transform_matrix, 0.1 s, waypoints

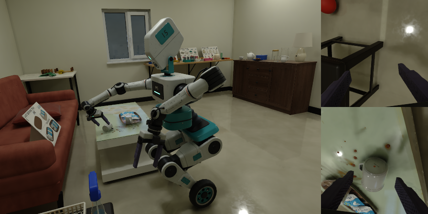R 474 -501 81, -45 -39 -80, 80 -57 -17, 90. L 364 363 144, 34 6 -94, -92 -17 -34, 102. Base. Camera 590 1184 685, -35 -89 -28, -93 38 -5
right matrix: 0.391 0.800 -0.454 0.474 0.717 -0.575 -0.394 -0.501 -0.576 -0.172 -0.799 0.081; gripper: 0.090
left matrix: 0.177 -0.925 0.337 0.364 -0.984 -0.167 0.059 0.363 0.001 -0.342 -0.940 0.144; gripper: 0.102
base: 0.000 0.000 0.000

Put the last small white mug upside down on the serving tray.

right matrix: 0.392 0.803 -0.449 0.463 0.720 -0.571 -0.394 -0.512 -0.573 -0.169 -0.802 0.047
left matrix: 0.177 -0.925 0.337 0.363 -0.984 -0.167 0.060 0.363 0.001 -0.342 -0.940 0.145
